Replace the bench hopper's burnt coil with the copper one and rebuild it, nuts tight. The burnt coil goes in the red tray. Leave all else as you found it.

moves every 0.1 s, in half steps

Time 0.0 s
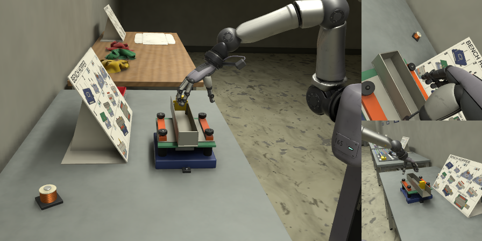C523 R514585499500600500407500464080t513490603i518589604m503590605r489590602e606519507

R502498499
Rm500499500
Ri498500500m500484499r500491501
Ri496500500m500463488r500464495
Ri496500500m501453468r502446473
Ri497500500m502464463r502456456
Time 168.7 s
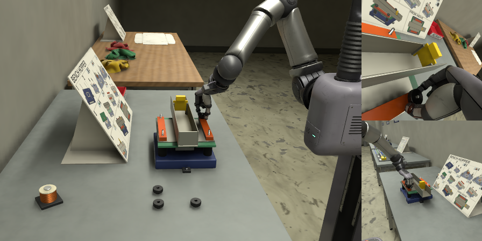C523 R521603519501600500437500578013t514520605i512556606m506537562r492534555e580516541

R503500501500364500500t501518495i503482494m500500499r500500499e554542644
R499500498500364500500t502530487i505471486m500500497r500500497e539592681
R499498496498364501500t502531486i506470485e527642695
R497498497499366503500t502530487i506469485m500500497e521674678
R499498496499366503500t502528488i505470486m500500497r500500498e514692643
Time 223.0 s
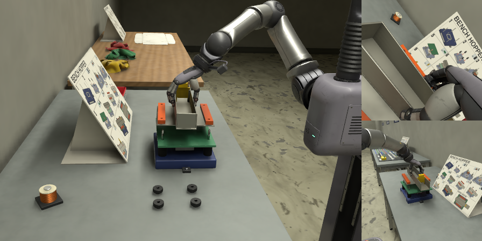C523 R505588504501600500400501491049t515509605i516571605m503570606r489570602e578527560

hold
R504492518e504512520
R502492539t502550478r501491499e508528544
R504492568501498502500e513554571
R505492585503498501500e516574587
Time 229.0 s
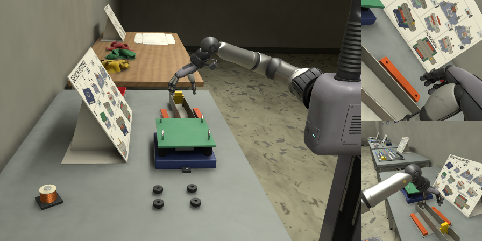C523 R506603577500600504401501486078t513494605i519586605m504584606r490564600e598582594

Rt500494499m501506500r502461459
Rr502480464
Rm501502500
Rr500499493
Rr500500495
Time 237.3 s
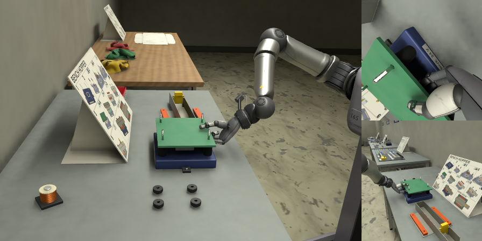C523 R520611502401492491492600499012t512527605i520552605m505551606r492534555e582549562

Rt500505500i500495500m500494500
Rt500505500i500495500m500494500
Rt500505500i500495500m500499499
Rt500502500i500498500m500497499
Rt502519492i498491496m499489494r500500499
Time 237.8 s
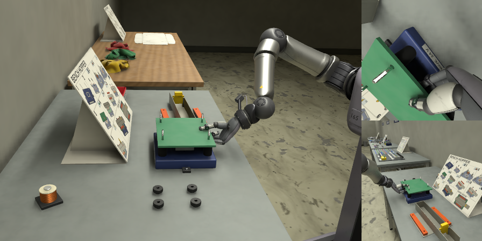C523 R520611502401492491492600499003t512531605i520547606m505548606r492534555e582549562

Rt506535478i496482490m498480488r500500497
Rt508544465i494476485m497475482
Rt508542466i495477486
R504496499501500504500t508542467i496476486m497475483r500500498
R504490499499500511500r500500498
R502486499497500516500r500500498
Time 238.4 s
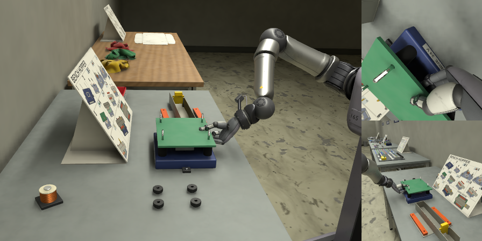C523 R519611502401490491490600499000t512534604i519546605m506546605r492534551e582549562

R502480499496500520500
R504476499496500518500r500500498
R504466499e502498506
R503458497
R502452499500500506500r500501498
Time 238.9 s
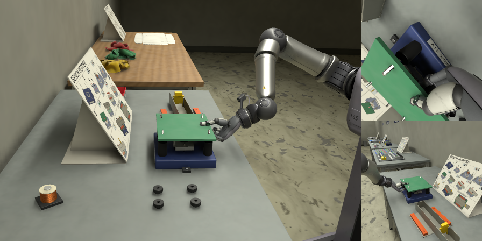C523 R519606502402481491481598497000t512534604i519546605m506546605r492534549e583549562

R502452499
R502454499499500504500
R501464497
R503474497r500501499
hold
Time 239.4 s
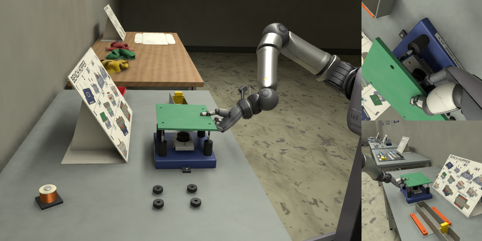C523 R519598502402480491480598496000t512534604i519546605m506546605r492535547e585545564

R504492499
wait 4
R504494499
hold
hold
R516494486499498504500
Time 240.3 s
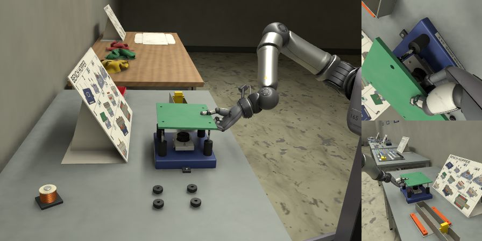C523 R520598502402480491480598496000t512534604i519546605m506546605r492536547e585545564

R532492470501496504500e499498485
R551492451501492502500
R564494439501490502500
R570494432501488502500
R572494430501488502500e503490453
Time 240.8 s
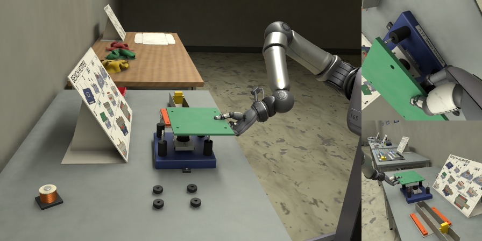C523 R530598491403480485480598496000t512534604i519546605m506546605r492536547e585543558

R573492429501488502500e503492451
R573494429500488500500e504494450
R573494429500488500500e507494445
R573494429501488502500e509494444
R573494429501488502500e510494442
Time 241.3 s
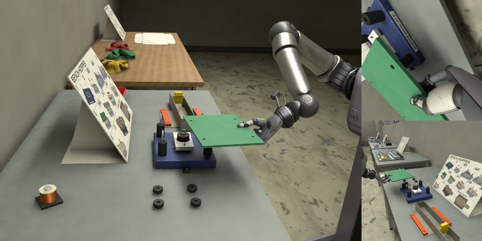C523 R544597478404481477482598494000t512534604i519546605m506546605r492536547e586542548

R573494429501488502500e512496441
R572494430501488502500e514498441
R572496430501488502500i495477487
R570506432500486500500
R565522436500486500500
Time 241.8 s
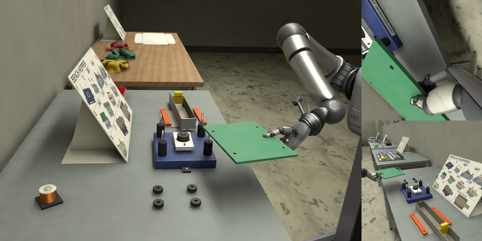C523 R560598462407482468483598494000t512534604i520546605m506546605r492536547e590541535

R553540449e506526441
R539556464501494502500e501538445
R523570480
R512578492
R506580498
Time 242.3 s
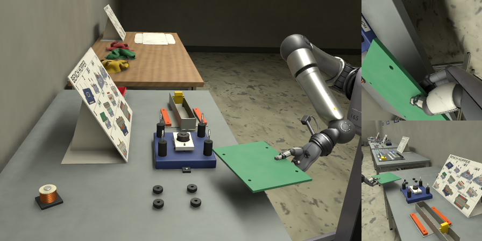C523 R566611455408483465484598494000t512534604i520546605m506546606r492536547e590548524

R504578499e494552468
R502570499e494548475
R503560501e494544481
R503544501
R503534501
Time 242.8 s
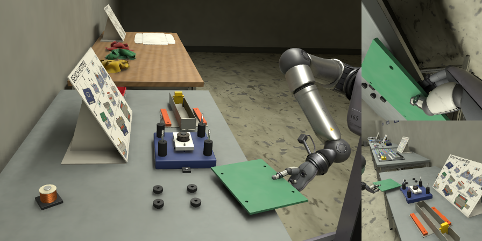C523 R566625455408483464484598494000t512534604i520546605m506546606r492536547e589558518

R503526501
R503524501
R503516501
hold
hold
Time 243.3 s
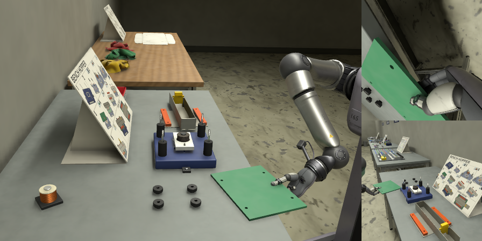C523 R566629455408483464484598494000t513534604i520546605m506546606r492536547e589561516

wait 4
R501496502
hold
hold
R500498500500500500500t503525488i497488495m498486493
Rt499500500i500499500m500499500
Rt500499500i500501500m499501500
R503498501t499498500i500503500m499503500
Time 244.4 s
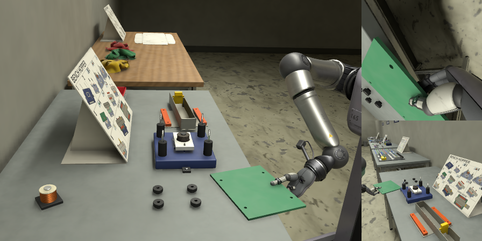C523 R566630455408483464484599494003t513532605i521547606m507548606r492536547e589561517

Rt500497499i500503499m500504499
Rt500492499i500507499m500507499r500499502
Rt500484500i499516500m499515499r500499504
Rt500478501i499522501m499521500r500500505
Rt500479500i499521500m499520500r500499505
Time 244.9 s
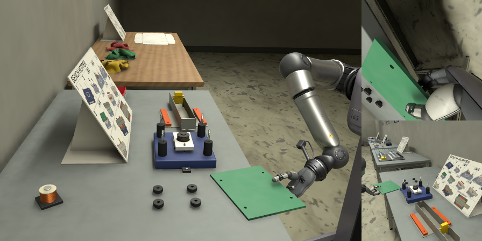C523 R566629456408483464484598494033t513517604i520563606m506563605r492535550e589561516

Rt500486500i500512500r500499504
Rr500499504
hold
hold
Rt500499500
R509498503
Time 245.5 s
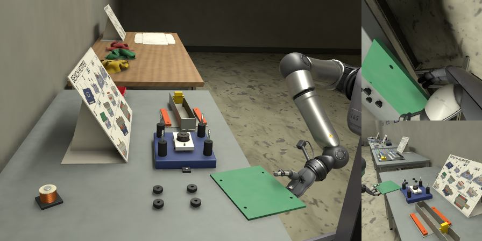C523 R566629456408483464484598494059t513503604i520575605m505575605r492534555e589561516

R527498510
R545498515e506500492
R557498519e507502489
R559488520e504498494
R556474522
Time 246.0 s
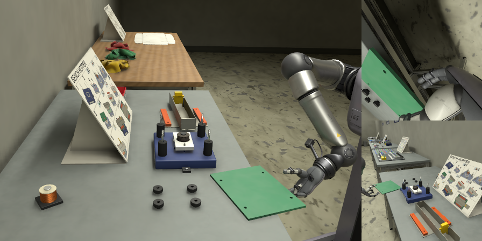C523 R575629458408483464484599494060t513503604i520575605m505575605r492534555e590561515

R544446517
R527414510
R514390504e504432539
R504380501e504430549
R502388499e506438549
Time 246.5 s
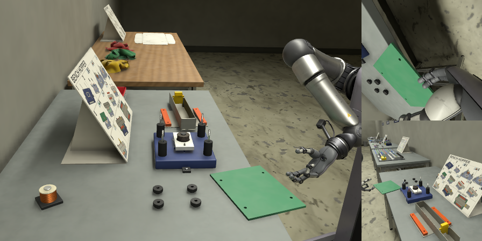C523 R580612461408483464484599494060t513503604i520575605m505575605r492534555e591550521

R500406500e507450540
R502436499
R502464499
hold
hold
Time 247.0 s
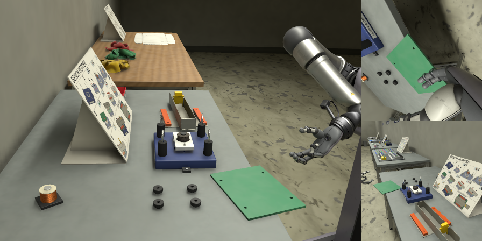C523 R581599461408483464484599494060t513503604i520575605m505575605r492534555e592543526

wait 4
R499500498
hold
hold
R500500500
hold
hold
R500500500497502499500
R491498503492508496500
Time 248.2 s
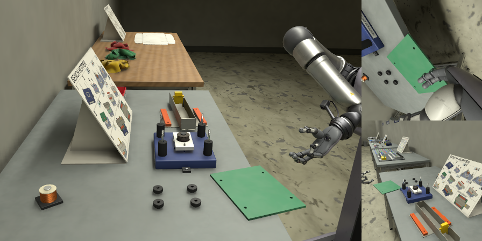C523 R580599461408483465484598493060t513503604i520575605m505575605r492534555e592543526

R473498507482520489500e497500509
R448496515468538481500e493498517
R426496525451556474500e491496524
R408494535434572467500e488496534
R394494544418588464500e485496543
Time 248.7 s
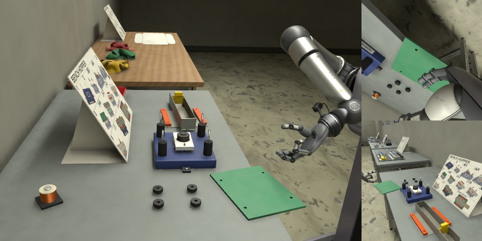C523 R569599465400491496493596471060t513503604i520575605m505575605r492534555e591543530

R384492551405602460500e485496549
R378488557392614460500e484498554
R377484562382622463500e483498558
R378480564375630468500e485500562
R380474563375632472500e487502561
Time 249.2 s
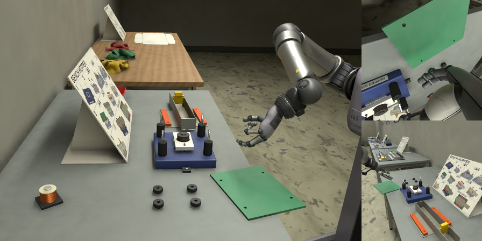C523 R544599479431542559468555423060t513503604i520575605m505575605r492534555e587542541

R384468562376632476500e489502561
R387460561380626481500e490504558
R393456559389618484500e493504555
R403454556401606489500e495504548
R416454551415592490500e497504541
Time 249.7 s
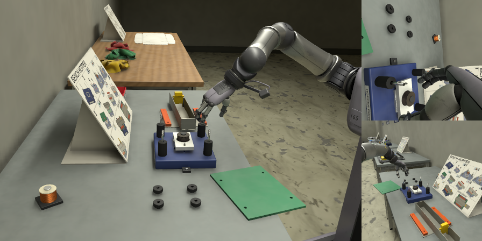C523 R523593491490594533411506456060t513503604i520575605m505575605r492534555e585543552

R432460544432574493500e499504534
R452468533451552497500e500502525
R473480521472530499500
R488490508487514500500
hold
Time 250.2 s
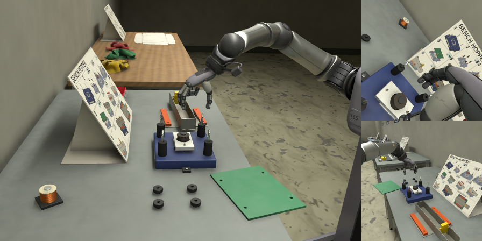C523 R513588497500600501401500490060t513503604i520575605m505575605r492534555e585544557

R502498499
hold
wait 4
R503496497
hold
hold
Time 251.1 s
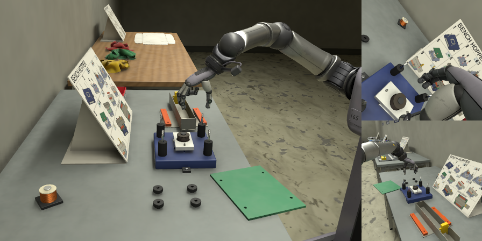C523 R513587497500600500400500491060t513503604i520575605m505575605r492534555e585544557

R504498499
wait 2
R495516504t500498500i500503500m500503500
R484534508t500495500i500505500m500505500
R471562514
R464576518t500497500
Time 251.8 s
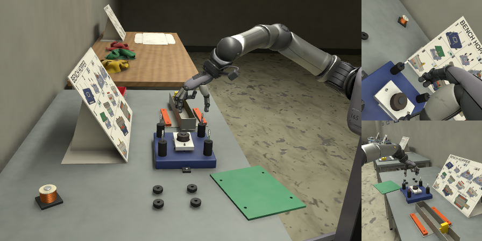C523 R511592498500600500400500491068t513499604i520579606m505579605r492534555e584546557

R468580517
R475570515
R486560509e488530502
R493554504e489530504
R498552501e490526501
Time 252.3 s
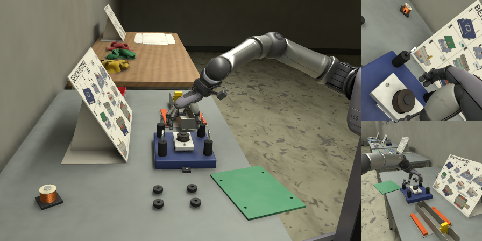C523 R505607501500600500400500491070t513498604i520580606m505580605r492534555e581553557

R499550498
R502548499
R504544499
R504530499
hold
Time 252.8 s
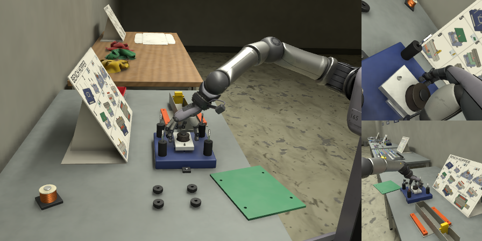C523 R505617501500600500400500491070t513498604i520580606m505580605r492534555e579556557

hold
hold
hold
Rt500509500i500492500m500491500
Rt500512500i500489500m500488500
Rt500511500i500490500
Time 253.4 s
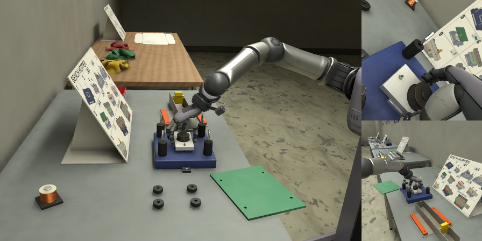C523 R505618501500600500400500491054t513506605i520572606m505572605r492534555e579556557

Rt500509500i500497500m500496500r500500499
Rt501521498i499492500m500491499r500500498
Rt502534493i498485499m499485497
R502488499t503536492i498483498m499483496r500500498
R502468499t503537490i499480497m499480495r500500498
R502446499i499479497m500479495r500500498
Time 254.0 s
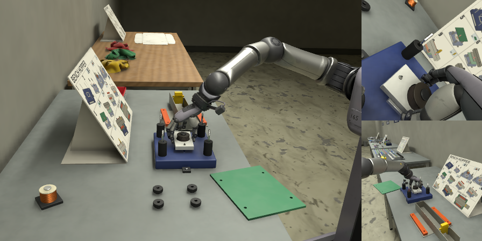C523 R505617501500600500400500491050t513509605i519572606m505572605r492534553e579556557

R502432499t503536490i499480497m500480495r500500498
R504426499t502533492i499483498m500482496r500500498
R508424497t502527494i499486498m500486497r500500498
R521428499t501521497i499489499m500489498r500500498e513474513
R539434502t501516498i499492500m499491499r500500498
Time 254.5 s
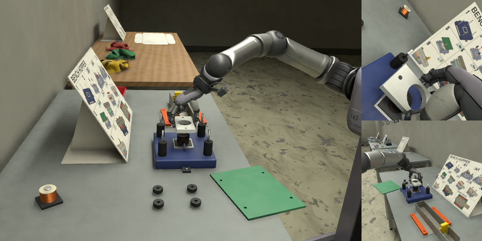C523 R506602501500600500400500491050t513508605i520571605m506571605r492534550e582550557

R567450505t500512499i500494500m499493499r500501498
R597468508t500511499i500495500m500494499
R621486510t501516498i500492499m500491498e536456570
R633494513t502527495i499486499m500486497r500501500e538462570
R633512513t503537490i498481497m499481495e533474563
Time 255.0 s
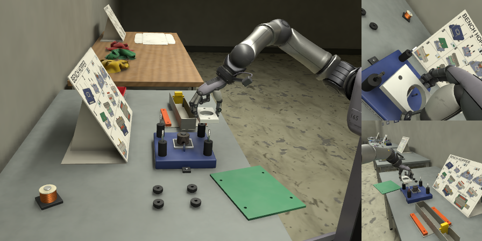C523 R525596502500600500400500491051t513508605i520571605m505571605r492535548e588542569

R624536512t503538489r500501499e527486550
R599568507i499481497m499480495e511502532
R565598504t502534492i499482498m500482496e493516511
R534612501t502528494i499485498m500485497e479528494
R515606499t501521497i499489499m500488498
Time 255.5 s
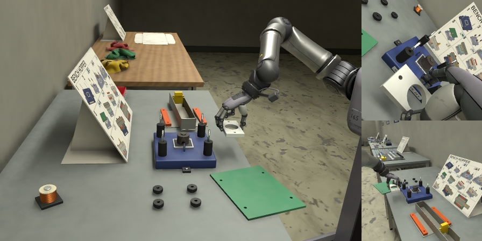C523 R543610504500600500400500491050t513508605i520571605m505571605r492536547e590542575

R508588497t500516498i500492499m500491498
R504566499t500512499i500494500m500493499
R504550499t500510499i500495500m500494499
R502540499t500512499
R502530499t501520498i499491500m500490499r500500501
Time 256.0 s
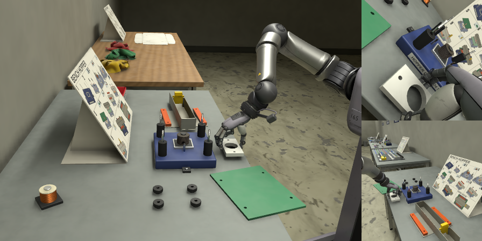C523 R544625504500600500400500491051t512507604i520571605m505571605r492536547e586547572

Rt502532494i499485499m500484497
R502506499t503539490i498481497m499480495
Ri499480497
Rt503537490i499481497m499481495r500500499
Rt502534492i499483498m500483496
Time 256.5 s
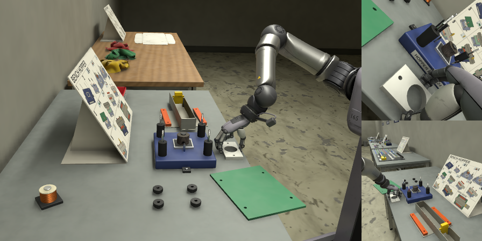C523 R544627504500600500400500491050t512508605i520570606m505570605r492536548e585547571

Rt501525496i499488499m500488498
Rt500508500i500496500m500496500r500500501
Rt500499500i500501500m500501500r500500501
Rt500498500i500502500m500502500
Rt500498500i500504500m500504500
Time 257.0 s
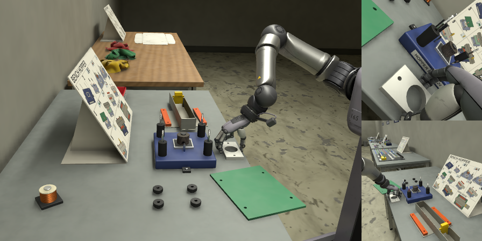C523 R544627505500600500400500491054t512505605i520572606m505571605r492536548e585547571

Rt500497500i500504500m500505500
Rt500491499i500508500m500511500r500499503
Rt501494500i500505500m500511500r500499504
R501500497t500497500m500510500r500499505
Rr500499504
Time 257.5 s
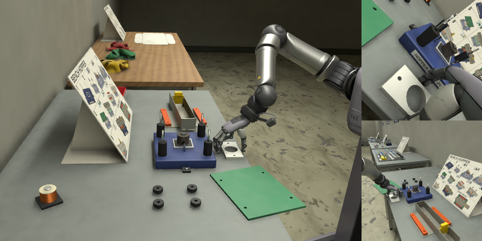C523 R544627504500600500400500491070t513498605i520579606m505583605r492535552e585547571

R501496497t500501500r500499504
R502480499
R502456499m500499500
R502422499m500495500e520474521
R501396497e527468523
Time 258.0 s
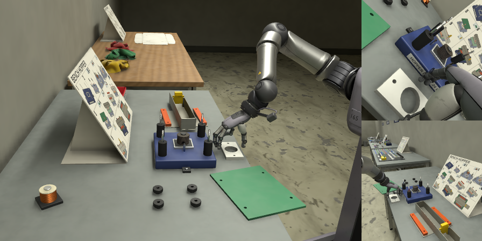C523 R544621505500600500400500491070t512499605i520579606m505584605r492534555e587545573

R495380497m500496500e528466522
R484376497e528466514
R454394494e514478497
R423418490e497492478
R394450487e480508460
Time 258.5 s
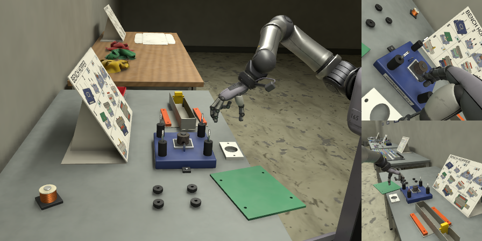C523 R539600504500600500400500491068t512499605i520579606m505580605r492534556e591540574

R380474487e470522447
R374492487e465532438
R378502488e463540432
R397516488
R421532490
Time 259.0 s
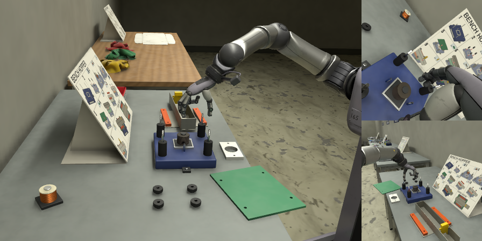C523 R512596501501600500400501491068t512499605i520579606m505580605r492534556e584546562

R449548494
R472558497
R487562498
R497562499
R501560497
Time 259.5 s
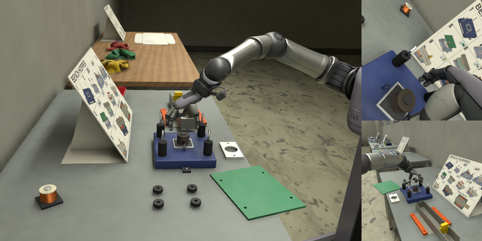C523 R505608501501600500400501491068t512499605i520579606m505580605r492534556e581552557

R502552499
R504536499e494518502
hold
hold
hold
